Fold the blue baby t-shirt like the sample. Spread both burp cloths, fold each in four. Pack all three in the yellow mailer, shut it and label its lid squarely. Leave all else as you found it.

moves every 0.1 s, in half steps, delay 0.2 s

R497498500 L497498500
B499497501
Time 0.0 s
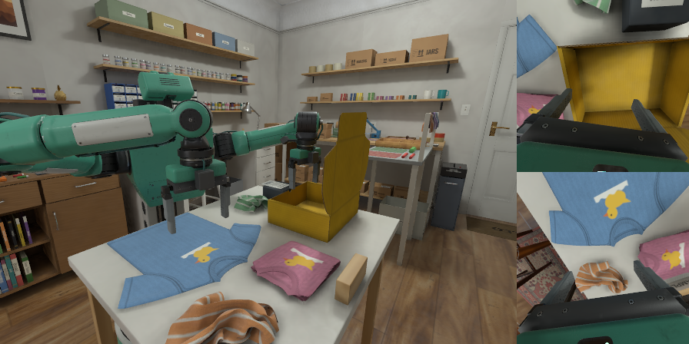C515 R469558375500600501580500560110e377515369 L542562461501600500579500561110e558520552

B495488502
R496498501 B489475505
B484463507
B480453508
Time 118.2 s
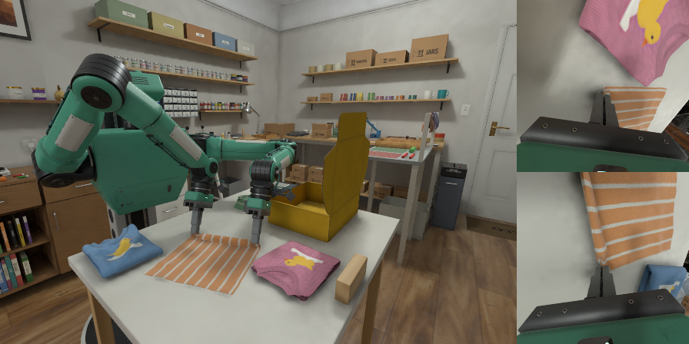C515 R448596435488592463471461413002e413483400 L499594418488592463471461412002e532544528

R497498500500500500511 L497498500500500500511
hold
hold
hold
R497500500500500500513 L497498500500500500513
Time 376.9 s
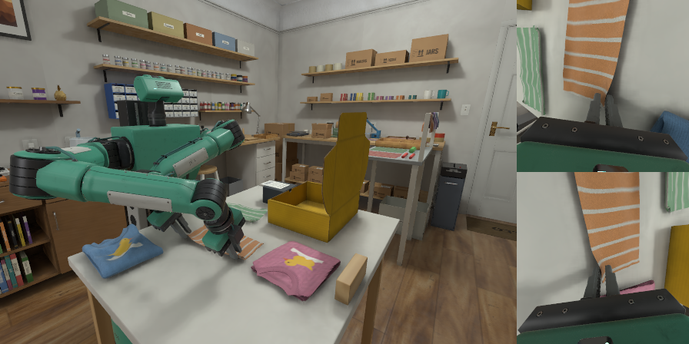C515 R485595404521588542549453573010e382531386 L444594431534588532450546426010e473521490

hold
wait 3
R500498503498500501500
R496484495491500505503 L495484497491500505503
R492468488482500513504e518458511 L489468491481500511504
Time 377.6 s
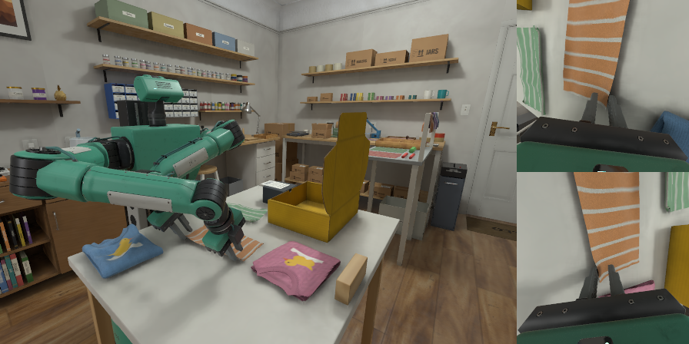C515 R485595404521588542549453573020e382531386 L444594431534588532450546426020e473521490

R490454485475500517500 L485454489476500515500
R490450485475500517500 L484454488475500517500
R491466487484500512500 L488468492484500512500
L495486497e505492506
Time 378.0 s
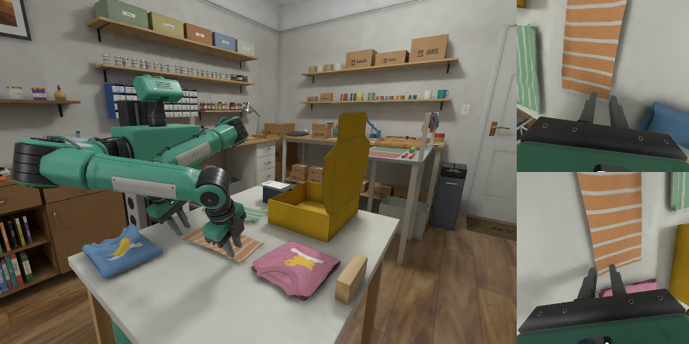C515 R484590401515594532552465578024e384524388 L442588429528593523447534422024e477517493

R498498501498500501500 L497496500
R500498503
hold
hold
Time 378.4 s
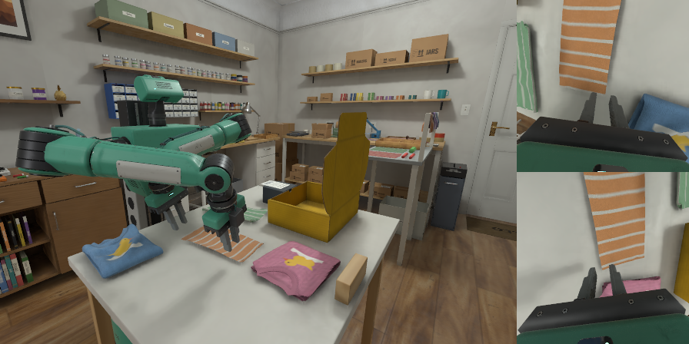C515 R483586399510596525554474580024e385520389 L441584427523596516446526420024e479515495

R501498504 L501500504
R501498507 L501500504
hold
hold
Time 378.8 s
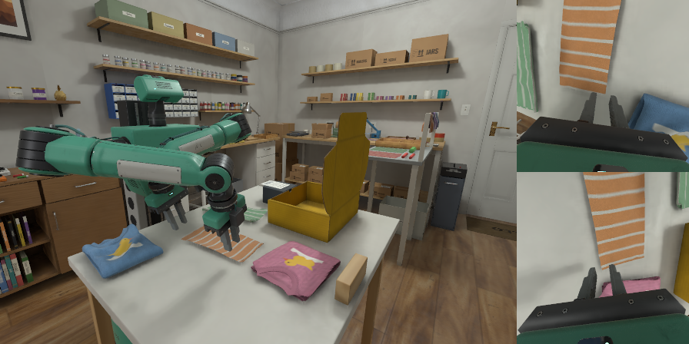C515 R483586400510596525554474580024e386520389 L441584428523596516446526420024e480515495

hold
R497490505496512501506 L507490518495486504505
R495480512493526504511 L516482531492474507511
R493470519490532506500 L524474543491468508500
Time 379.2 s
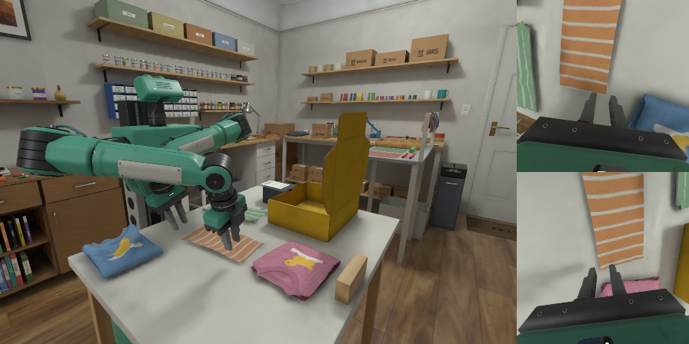C515 R483586400510596525554474580024e386520389 L441584428523596516446526420024e480515495

R490470522490530506505 L526474549491468508505e555482545
R489474520491530505500 L526478549491468508500e555480551
R489482520491532505503 L528482547492468507503
R490490522494532505500 L528490547494468505500
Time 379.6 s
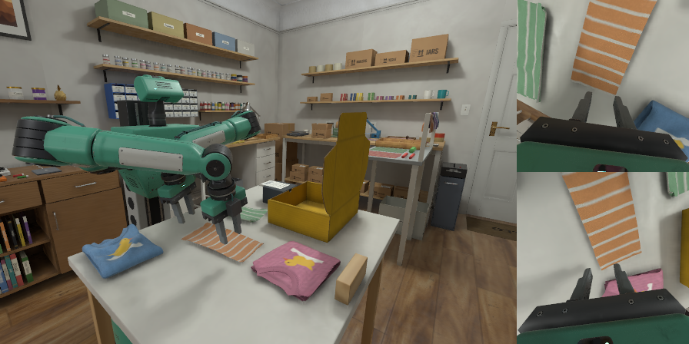C515 R482581403510598517570481569040e384514390 L445580435515598514463518409040e490511503

R491496521498532504503e504480507 L528496547494466502503
R490500522500532506500 L528500547496466501500
R490500525498532504503 L529502549497466500503
R490502528498534504500 L533502551497466500500
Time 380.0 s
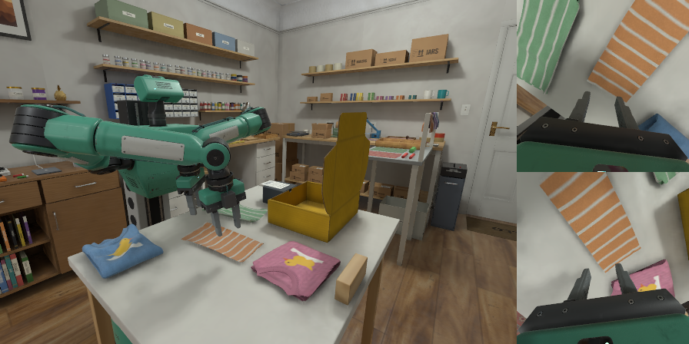C515 R480580407510599510585486551046e383508391 L451578445508599511485512402046e501509513

R491502526500534503503 L535502552497466500503e533490551
R492504528500534503500 L533502553497464500500
R491504529498532504503 L532504552497464500503
R491502529498532504500e512482511 L533504551496466501500
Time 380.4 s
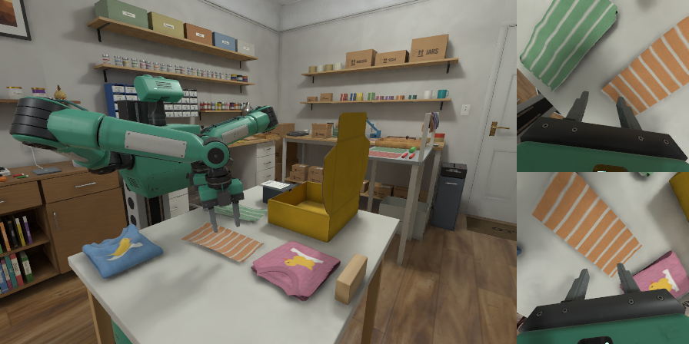C515 R478580412509599507595489529052e383505393 L458579455506599509510509401052e508507524

R491504529498534504503e513480512 L533506551496466501503
R490506528498534504500e513484512 L532504552497466500500
R491504526500532503503e512488511 L529504549497466500503
R491504526500532503500 L529504546497466500500
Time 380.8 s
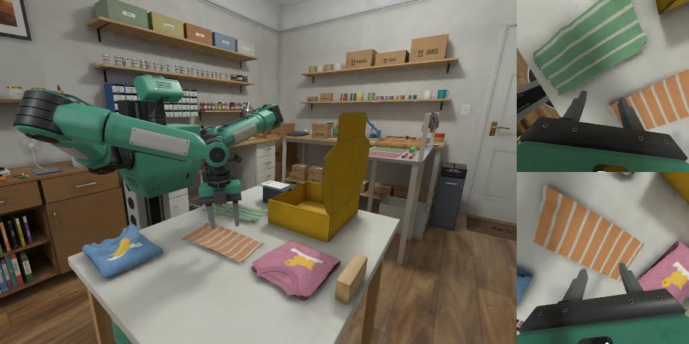C515 R476581418507600504600493505058e385501395 L465580466503600507535506407058e515505536

R491504526498532504503 L528506542496466501503
R493504522498534504500 L526504539494466500500
R493504522498534504503 L523504538496466498503e512494548
R493504519500532503500 L520504533497466500500e509494540
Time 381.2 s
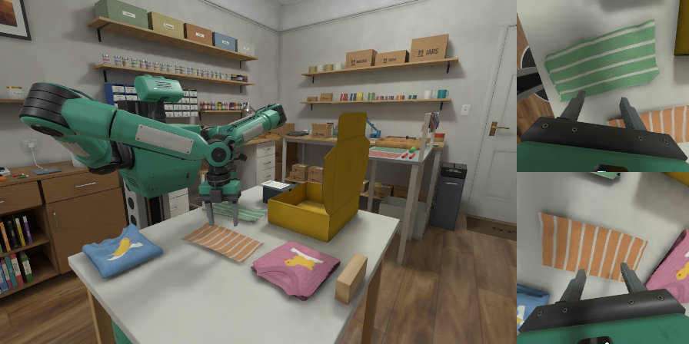C515 R474583423505600502598495481064e387498397 L472582475501600505558503418064e520505548

R493502517500532503503 L518502530497466500503
R495502512498532504500 L515502524497466500500
R496500511498530504500 L511500519497468500500
R498498507500520503500 L505500512497480500500
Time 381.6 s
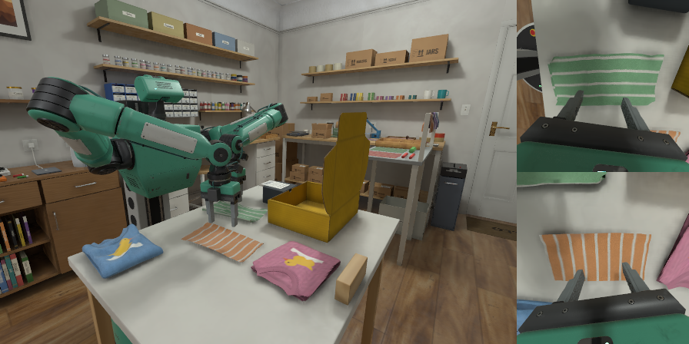C515 R473584426503600501592497460070e389495400 L476583481500600502574501433070e522504557

hold
L498498501
R498500501 L500498500500500500500
hold
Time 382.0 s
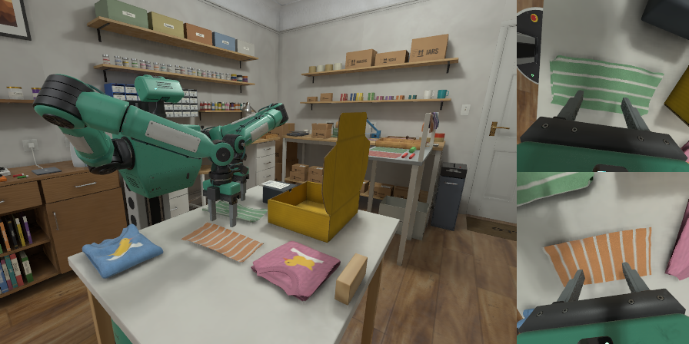C515 R473584428500600500583500445070e391494401 L478583485500600500585500448070e523504561

hold
R497498500 L497498500
hold
L497498500
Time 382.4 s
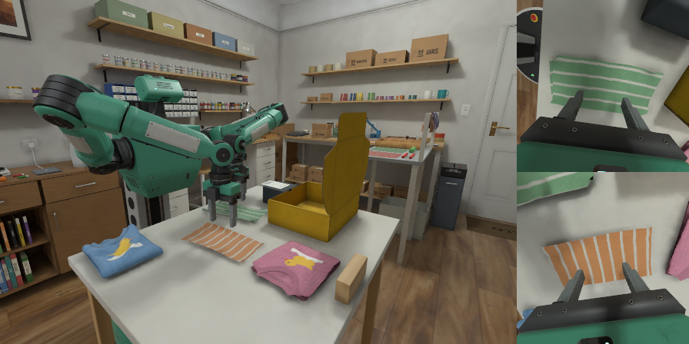C515 R473584428500600500583500445070e391494401 L478583484500600500585500448070e523504562

hold
hold
R496516501e508504501 L498516501
R494534502 L498534501
R494548502 L498548501
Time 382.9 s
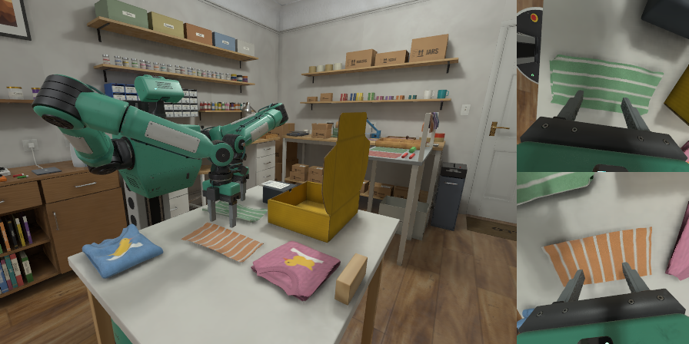C515 R473584428500600500584500445070e391494401 L478583484500600500585500448070e523504561

R495552504e515538487 L500550503e504524486
R495548504e510548481 L500544503
R496536501e508540485 L497534503
R497518500 L497518503
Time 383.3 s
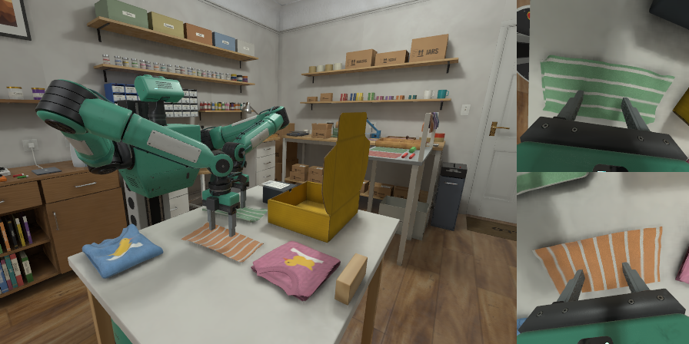C515 R472593428500600500584500445070e393498400 L478592484500600500585500448070e524508559

hold
R498498501
R498498501
hold
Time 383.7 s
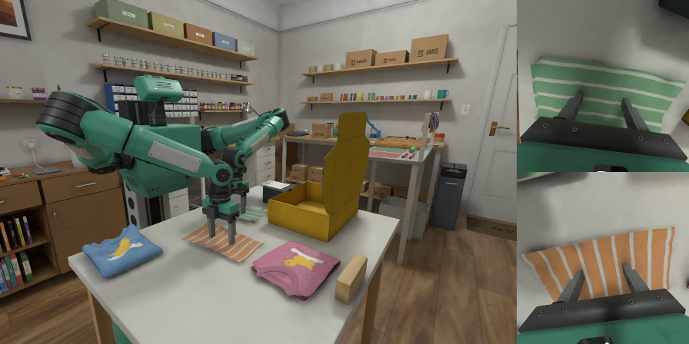C515 R472599428500600500584500445070e393502398 L478597484500600500585500448070e525510558

R498500501 L500502500
R498504501 L500504500
hold
hold
hold
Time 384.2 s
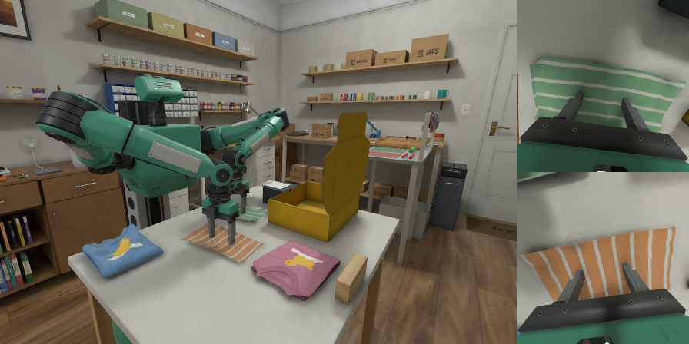C515 R472599429500600500584500445069e394503398 L478597484500600500585500448070e525510558

R500502500500500500493 L498504501501500502493
hold
hold
hold
R498500501499500498493 L498504501500500500493
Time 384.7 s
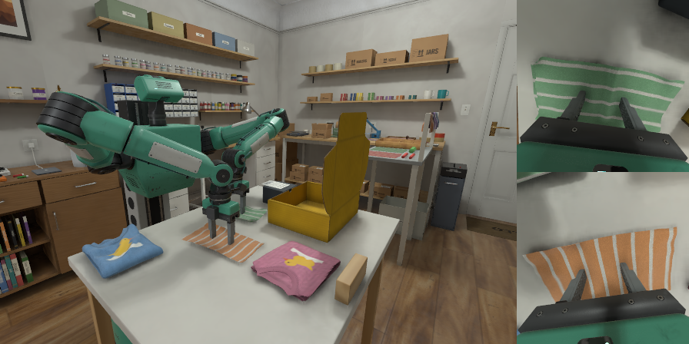C515 R472599428500600500583500445063e394503398 L478597484500600500585500448063e525510557

hold
hold
hold
R500502500500500500494 L498502501501500502494
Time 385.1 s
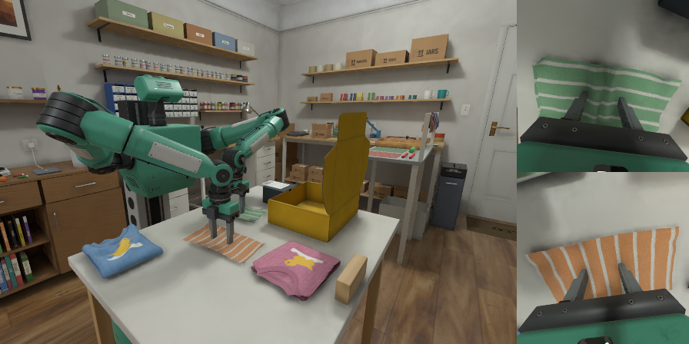C515 R472599429500600500584500445056e394503398 L478597484501600500585499448056e525510557

hold
hold
R498500501499500498493 L497504503500500500493
hold
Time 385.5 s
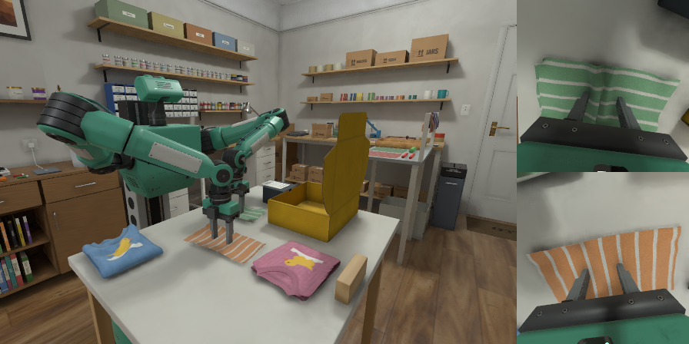C515 R472599428500600500584500445050e394503398 L478597484500600500585500448050e525510557

hold
R500502500500500500494 L497502503501500502494
hold
hold
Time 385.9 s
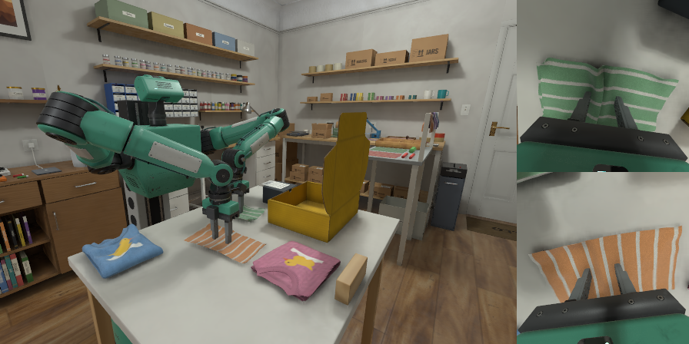C515 R472599429500600500584500445037e394503398 L478597484501600500585499448038e525510557

R498500501499500498493 L498504501500500500493
hold
hold
hold
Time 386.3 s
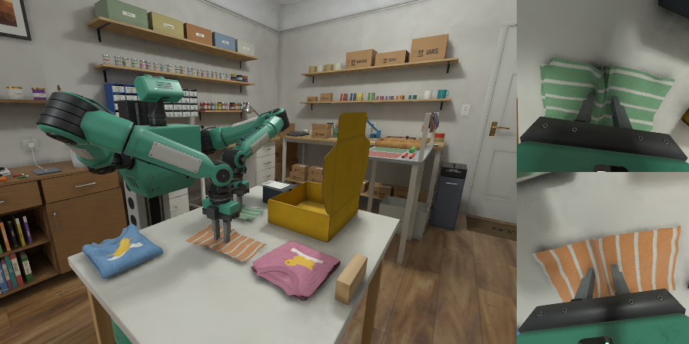C515 R472599429500600500584500445030e394503398 L478597484501600500585499448031e525510557

R500502500500500500494 L498502501501500502494
hold
hold
hold
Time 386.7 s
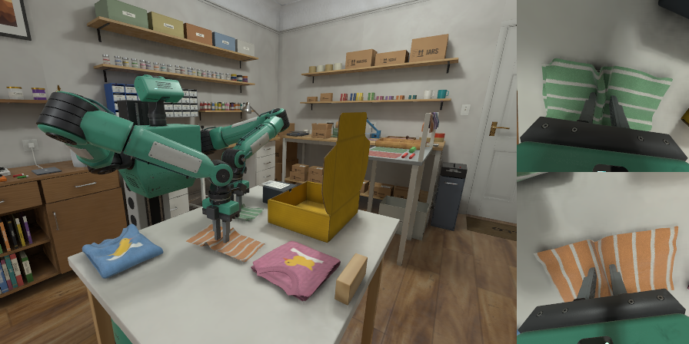C515 R472599429500600500584500445024e394503398 L478597484500600500585500448025e525510557

R497500500500502500494 L498504501500500500493
hold
hold
hold
R500500500499498498493 L497502503500500500494
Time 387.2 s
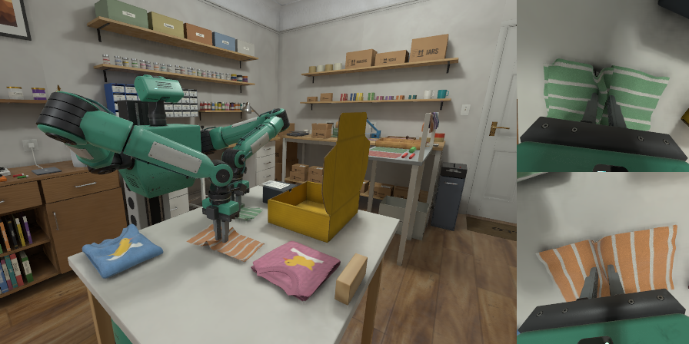C515 R472599428500600500583500444018e394503398 L478597484500600500585500448018e525510557

hold
R498500501500500500500
hold
R498500501500500500496 L498502501501500502495
hold
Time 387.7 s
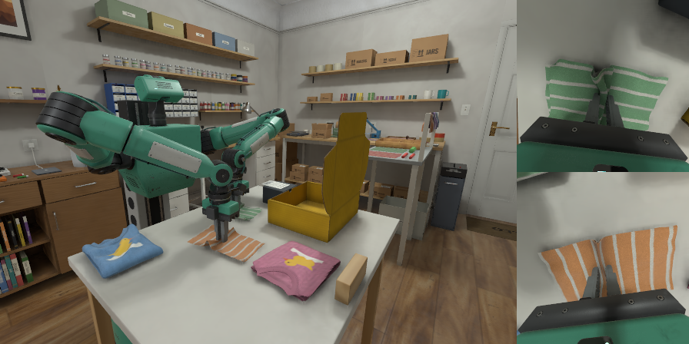C515 R472599428500600500583499445012e393503398 L478597484501600500585499448013e525510557

hold
R498500501500500500495 L498504501500500500495
L498504501500500500495
hold
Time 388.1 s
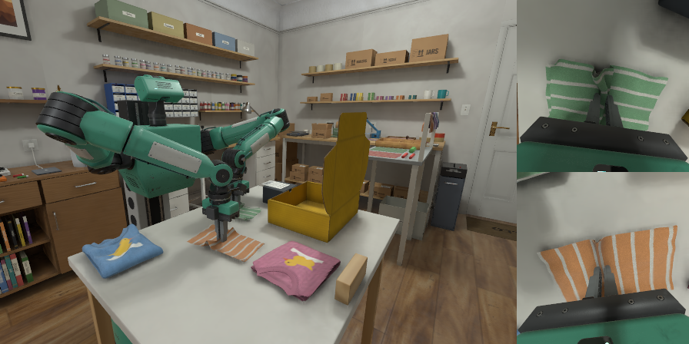C515 R472599428500600500583500445006e393503398 L478597484500600500585500448011e525510557

hold
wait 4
R498500501500500500510
R498500501500500500509
hold
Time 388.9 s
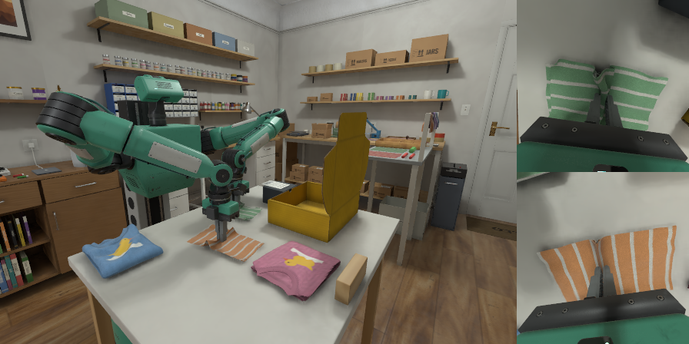C515 R472599428500600500583500445005e393503398 L478597484500600500585500448010e525510557

hold
R500500500
hold
R500500500500500500511
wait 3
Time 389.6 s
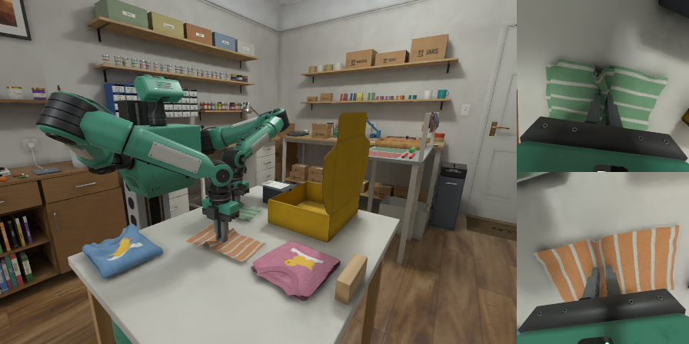C515 R472599428500600500583500445012e394503398 L478597484500600500585500448010e525510557

R498500501499500498512
hold
hold
hold
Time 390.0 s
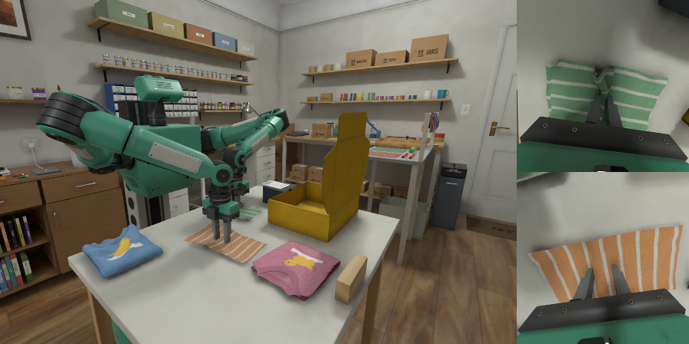C515 R472599428500600500583500445032e394503398 L478597484500600500585500448010e525510557

R498502501500500500512
hold
hold
hold
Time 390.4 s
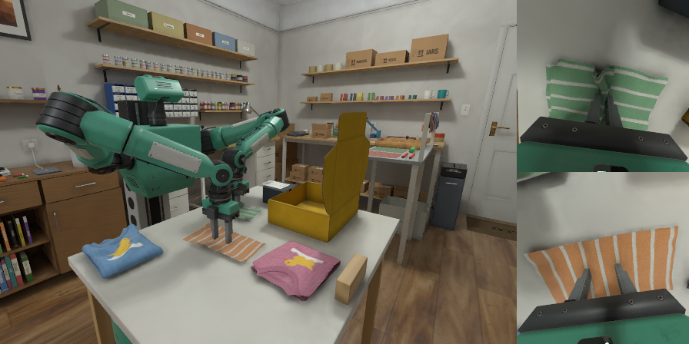C515 R472599428501600500583499445044e394503398 L478597484500600500585500448010e525510557

R498502501500500500512
hold
hold
hold
R498502501499500498512
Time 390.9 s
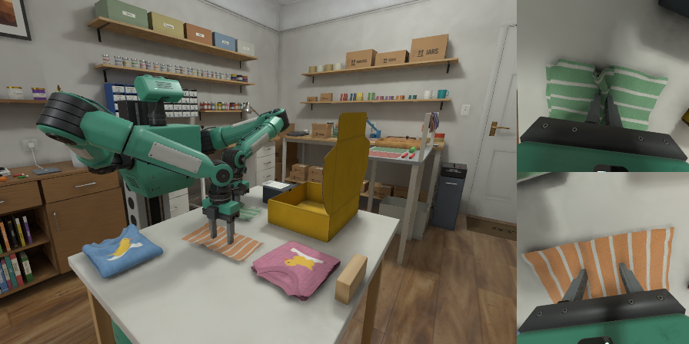C515 R472599428500600500583500445058e394503398 L478597484500600500585500448010e525510557

hold
hold
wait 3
R497488500501500502500
R496476501503500503500
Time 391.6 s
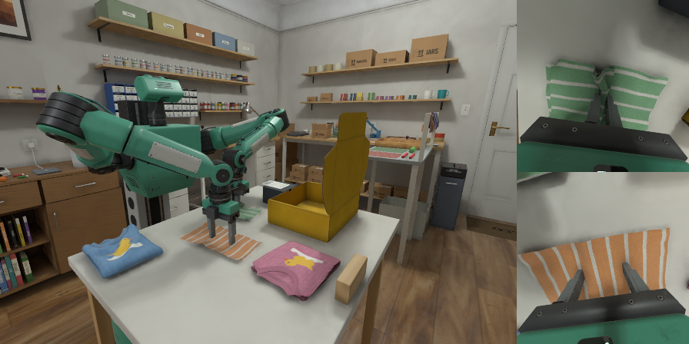C515 R472599428500600500583499445070e394503398 L478597484500600500585500448010e525510557

R494478505
R491490508
R492504507
R497514503
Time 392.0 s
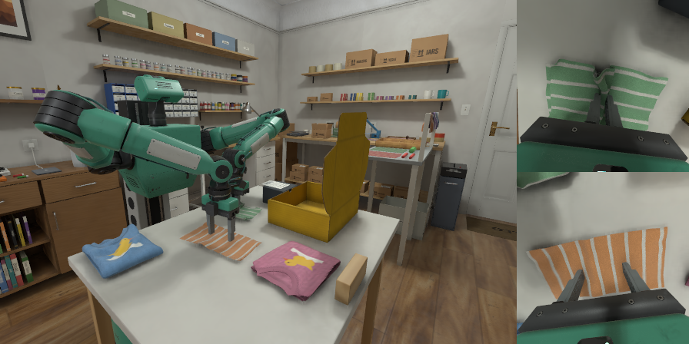C515 R471596429499600501583501445070e392502398 L478597484500600500585500448010e525510557

R498520501
R498518501
R498510501
hold
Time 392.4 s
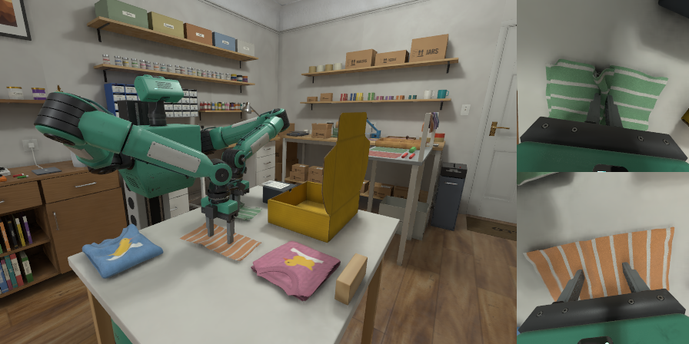C515 R470599429499600501583501445070e393503397 L478597484500600500585500448010e525510557

hold
R498504501500500500493
hold
hold
hold
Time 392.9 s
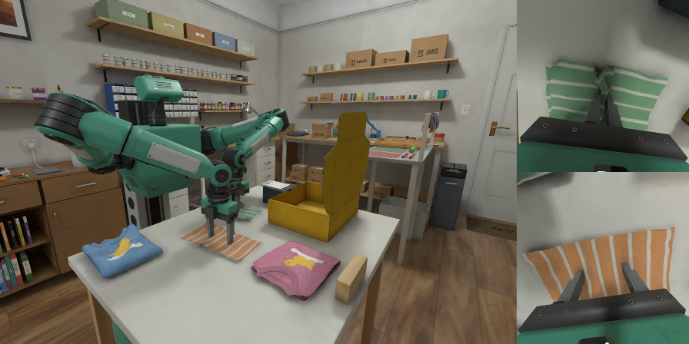C515 R470599429499600501583501445063e393503397 L478597484500600500585500448010e525510557

R498504501500500500493
hold
hold
hold
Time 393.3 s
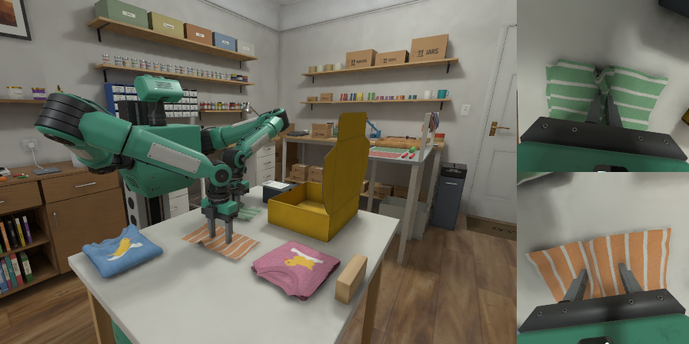C515 R470599429499600501583501445057e393503397 L478597484500600500585500448010e525510557

R498504501500500500494
hold
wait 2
R497504500498500501494
hold
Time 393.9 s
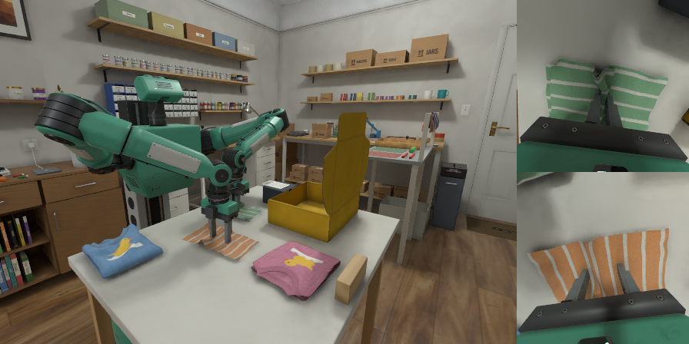C515 R470599429499600501583501445051e393503397 L478597484500600500585500448010e525510557

hold
hold
R498504501500500500494
hold
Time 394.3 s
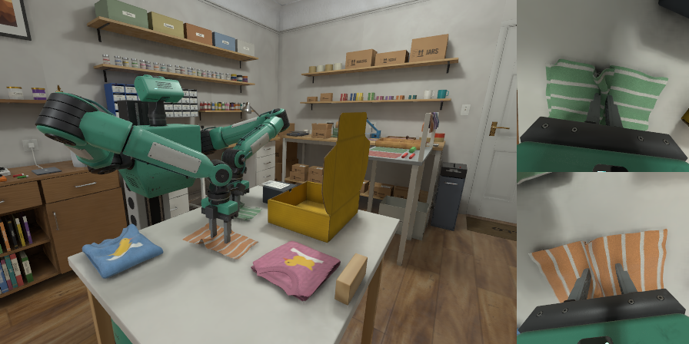C515 R470599429499600500583501445045e393503397 L478597484500600500585500448010e525510557

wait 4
R498504501500500500492
hold
hold
hold
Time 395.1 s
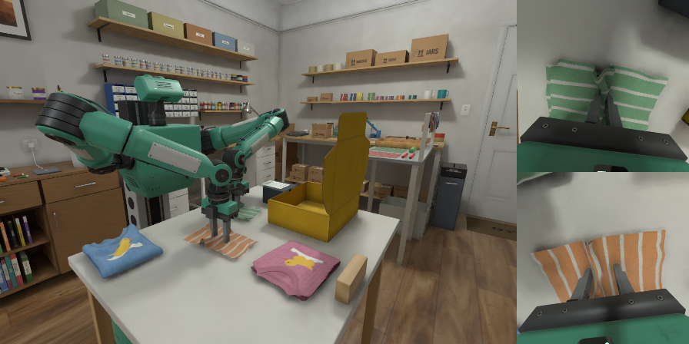C515 R470599429499600500583501445039e393503397 L478597484500600500585500448010e525510557

R497504500501500502493
hold
R497504500500500500500
hold
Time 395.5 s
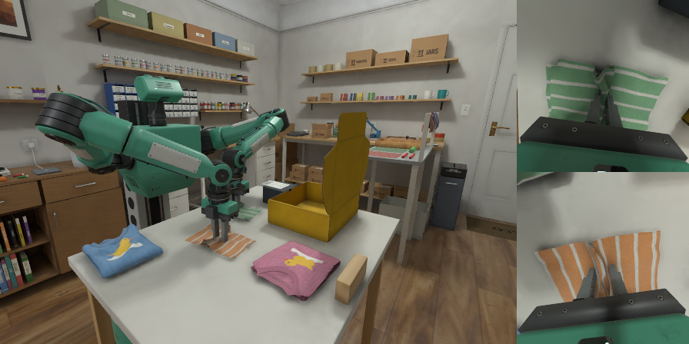C515 R470599429499600500583501445025e393503397 L478597484500600500585500448010e525510557

R497504500500500500494
hold
hold
hold
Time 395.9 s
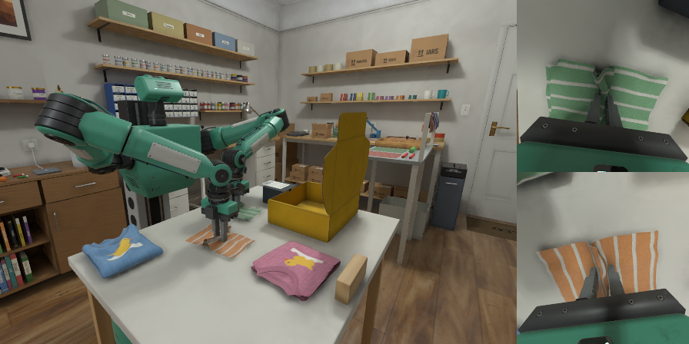C515 R470599429499600501583501445020e393503397 L478597484500600500585500448010e525510557

R498504501498500501492
hold
hold
hold
R498506501500500500496
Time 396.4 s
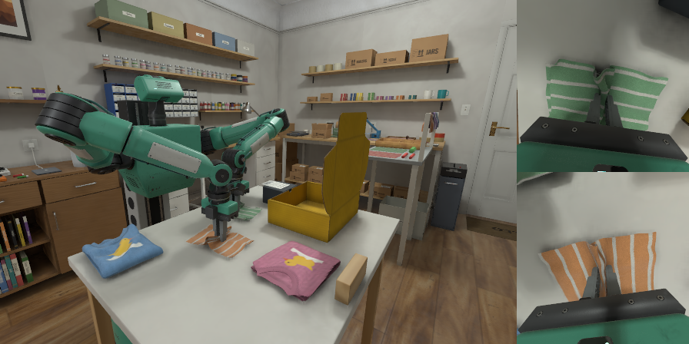C515 R470599429499600500583501445012e393503397 L478597484500600500585500448010e525510557

hold
hold
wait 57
R497492500 L498490501
R497476500 L498476501
